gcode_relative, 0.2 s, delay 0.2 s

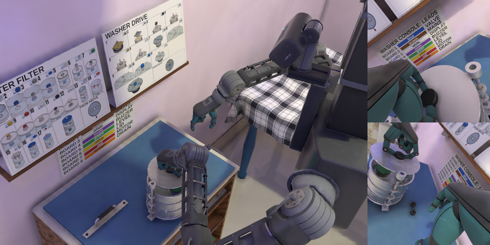R 457 -235 246, 0 0 -100, 80 60 0, 40, tips 15 9 124, 15 84 126, 6 43 74, -10 40 66. L 497 2 212, 4 -4 -100, -95 30 -5, 18, tips 17 -24 107, 17 -68 108, 6 -45 63, -10 -43 56. Base. Camera 156 933 1390, 23 -69 -68, -93 -37 7

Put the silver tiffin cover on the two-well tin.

T1 G91 G1 X0.0 Y0.0 Z0.0 A0.0 B0.0 C0.0 S39.4
T2 G91 G1 X0.2 Y0.4 Z-7.8 A-0.8 B0.3 C0.2 S2.9
